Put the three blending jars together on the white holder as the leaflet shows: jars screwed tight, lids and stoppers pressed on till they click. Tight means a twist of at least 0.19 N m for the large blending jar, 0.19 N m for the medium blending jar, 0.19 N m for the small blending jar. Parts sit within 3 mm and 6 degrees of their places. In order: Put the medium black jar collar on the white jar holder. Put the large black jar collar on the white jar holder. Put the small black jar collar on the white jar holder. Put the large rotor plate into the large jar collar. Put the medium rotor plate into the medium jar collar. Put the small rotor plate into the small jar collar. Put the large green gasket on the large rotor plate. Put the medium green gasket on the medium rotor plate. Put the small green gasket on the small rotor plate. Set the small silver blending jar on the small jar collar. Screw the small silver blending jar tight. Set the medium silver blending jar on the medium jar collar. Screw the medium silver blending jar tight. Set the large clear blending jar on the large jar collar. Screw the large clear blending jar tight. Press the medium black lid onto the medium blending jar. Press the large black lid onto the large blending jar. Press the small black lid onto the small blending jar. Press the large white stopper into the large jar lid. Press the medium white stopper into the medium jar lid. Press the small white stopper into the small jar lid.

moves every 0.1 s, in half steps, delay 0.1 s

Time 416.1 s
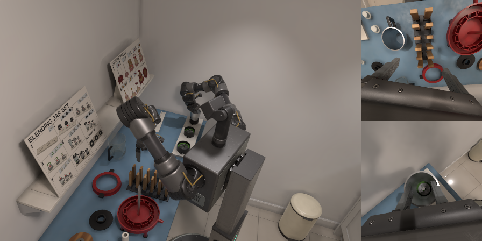C536 R560809697529585544584499445046e591718650 L479773533500600500444500417110e467665482

R495500503501400503500e665548495
R495500503499400502500e661552481
R499498502500400500500
R497498501502406501500
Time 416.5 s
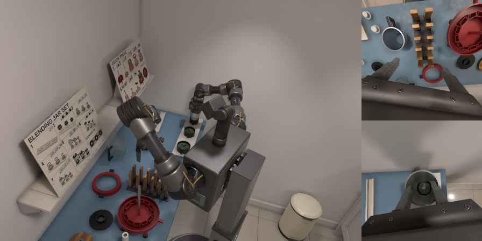C536 R559809698496585552600500508046e620727648 L479773533500600500444500417110e467665482

R497498501501416503500
R498500499499440502500
R498500499499468502500
R498500499500490500515
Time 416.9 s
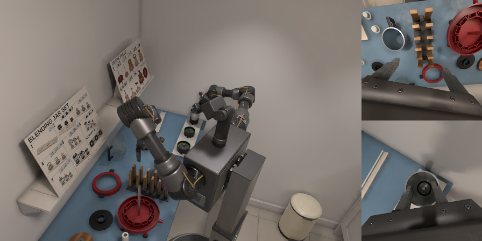C536 R559809698472585545584500554046e633731644 L479773533500600500444500417110e467665482

R498500499500496500500
R500500500500496500500
R500500500
R500500500500510500500
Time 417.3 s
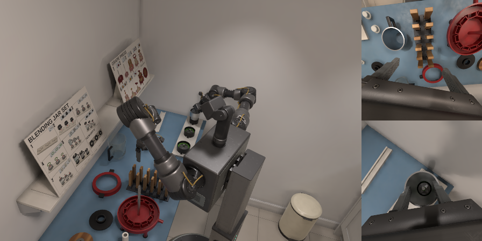C536 R559809698470585544582500557056e634731644 L479773533500600500444500417110e467665482

R502500501500528500500
R502500501500550500500
R502500501498570499500
R503500499498584499500
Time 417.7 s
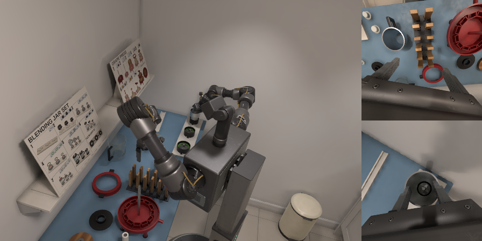C536 R559809698480585549593500538056e627729646 L479773533500600500444500417110e467665482

R503502499498590499500
R505502497500592500500
R505502497500592500500e364482519
R505502497498592499500e364476508
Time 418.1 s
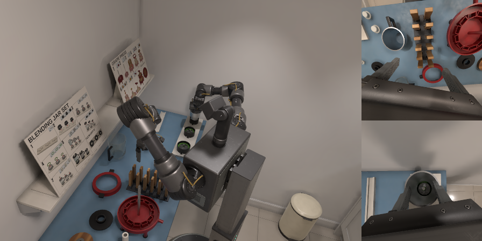C536 R560809698510585552598501480056e604726650 L479773533500600500444500417110e467665482

R503502497498592499500e362480499
R506502495498592499500e366492492
R506502495498592499500e367500484
R506502495500586500500
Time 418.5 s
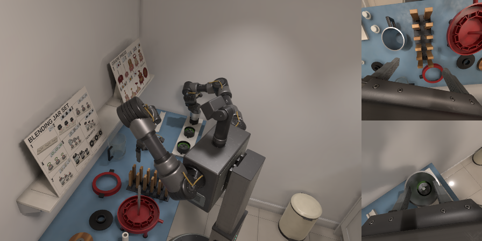C536 R560809697538585537570500428056e579723649 L479773533500600500444500417110e467665482

R504502495501574498500
R501500496501552498500
R501500496501526498500
hold
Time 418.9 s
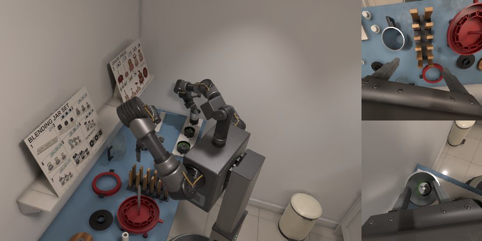C536 R560809697550585517532500405056e563727644 L479773533500600500444500417110e467665482

R503500499
hold
hold
R503500499498500499490
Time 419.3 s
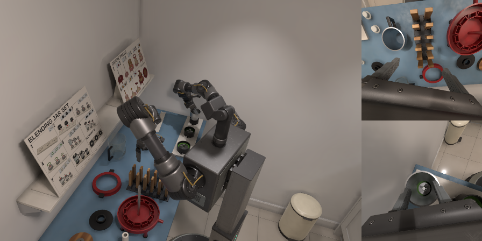C536 R560809697550585517531501405056e563727644 L479773533500600500444500417110e467665482

hold
hold
R500500500
R500500500501496498500
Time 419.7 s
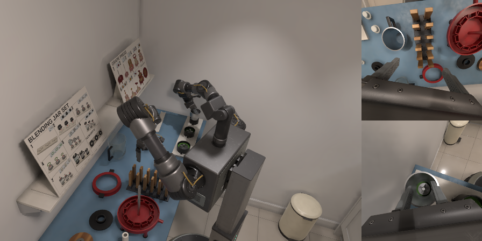C536 R561809697550585516531500405046e563727644 L479773533500600500444500417110e467665482

R499500502501478498500
R499498502500456500500e555454513
R501498503500428500500
R501500503499408502500e615456521
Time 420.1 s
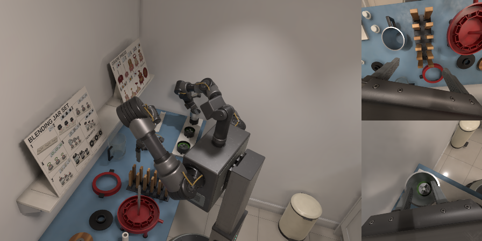C536 R561809697545585528554500416046e571720646 L479773533500600500444500417110e467665482

R497500501499396502500e642484521
R496500501499394502500e658510516
R493502502499394502500e666534506
R495500503499394502500e674552493
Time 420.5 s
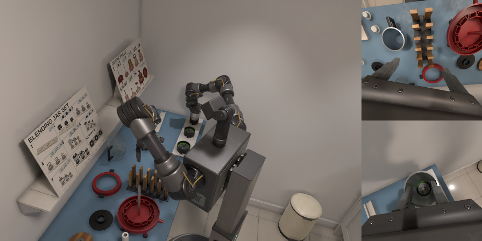C536 R560809697516585550595500469046e599720650 L479773533500600500444500417110e467665482

R497500503502394501500
R497498501502396501500
R498500499502408501500
R496498499499424502500
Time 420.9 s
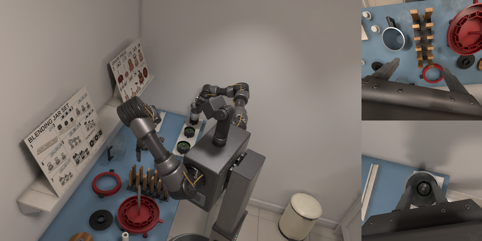C536 R559809698482585550594499534046e626728646 L479773533500600500444500417110e467665483

R497500501499452502500
R497500501499478502515
hold
R501500498500496500500
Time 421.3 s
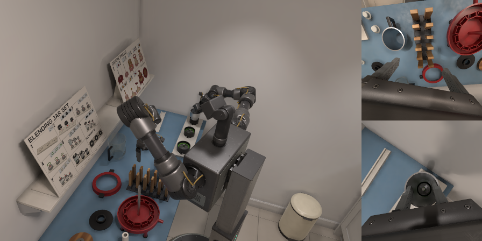C536 R559809698472585545584500554052e633730644 L479773533500600500444500417110e467665483

R501500498
R501500498498502499500
R501500498498518499500
R503500499498538499500
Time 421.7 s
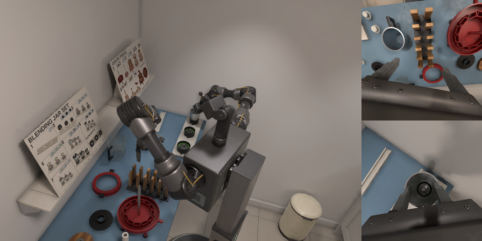C536 R559809698473585545586500552056e632730644 L479773533500600500444500417110e467665483

R503500499498562499500
R504502499498578499500
R505502497498590499500
R505502497500592500500
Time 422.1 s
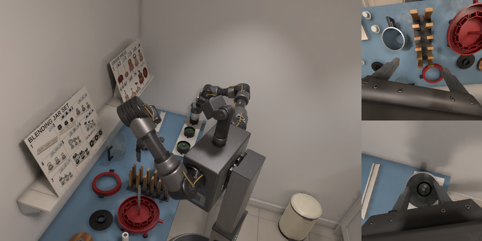C536 R559809698496585553600500508056e618727649 L479773533500600500444500417110e467665483

R503502497498592499500
R504502495497592501500e367482511
R504502495497590501500e365478502
R504502495500592500500
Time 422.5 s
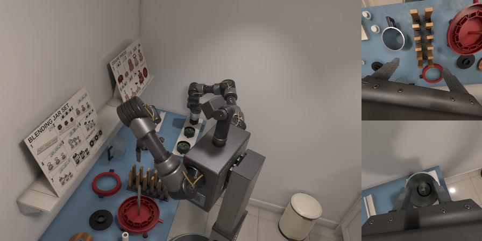C536 R560809698526585546587500451056e593724650 L479773533500600500444500417110e467665482

R504502493500592500500e372500487
R504504493500592500500e371504479
R502502492500580500500e381508473
R500502494500566500500e396522472
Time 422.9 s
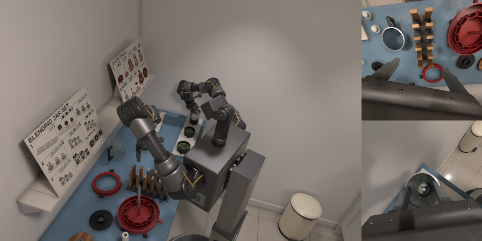C536 R561809697547585524546500411056e569724647 L479773533500600500444500417110e467665482

R499502496500540500500
hold
hold
hold
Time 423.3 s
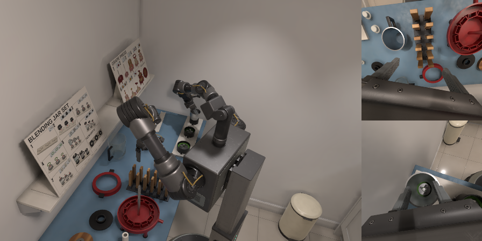C536 R561809697550585516529500404056e562727644 L479773533500600500444500417110e467665482

hold
R499502497498500499490
hold
hold
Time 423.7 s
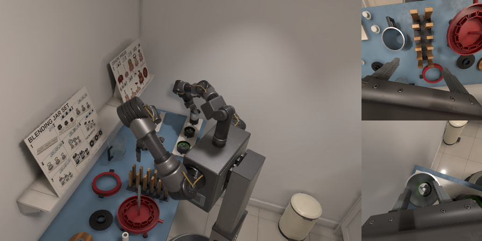C536 R561809697551585516529500404054e561727644 L479773533500600500444500417110e467665482

hold
hold
hold
R501498503500488500500
R501500503500468500500
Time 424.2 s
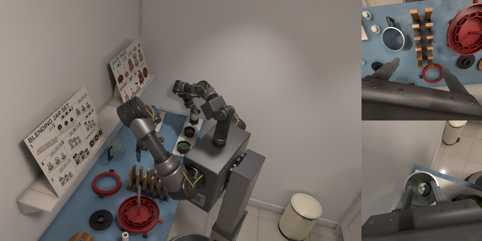C536 R561810697551585516531500405046e562727644 L479773533500600500444500417110e467665482

R501498503500440500500
R499500502500416500500
R497500501499400502500e629462521
R496500501499396502500e645490518
